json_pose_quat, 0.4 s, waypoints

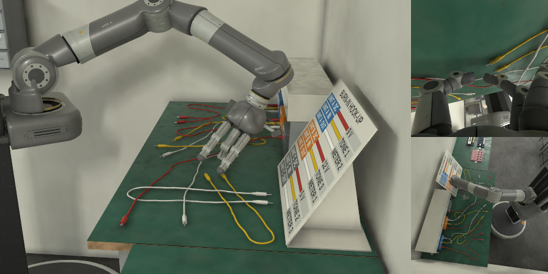R 494 -322 38, -40 20 -89, -74 -65 18, 15, tips 0 -21 158, 30 124 158, 0 18 160, -30 125 157. Base. Camera -120 -1391 560, 43 83 -35, 89 -46 0
{"arm": {"position": [0.494, -0.322, 0.038], "rotation": [0.006, -0.878, 0.420, 0.230], "gripper": 0.015, "thumb": [0.000, -0.021, 0.158], "index": [0.030, 0.124, 0.158], "middle": [0.000, 0.018, 0.160], "ring": [-0.030, 0.125, 0.157]}, "base": [0.000, 0.000, 0.000]}

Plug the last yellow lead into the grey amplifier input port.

{"arm": {"position": [0.478, -0.347, 0.037], "rotation": [0.096, -0.738, 0.633, 0.213], "gripper": 0.016, "index": [0.030, 0.125, 0.157]}}
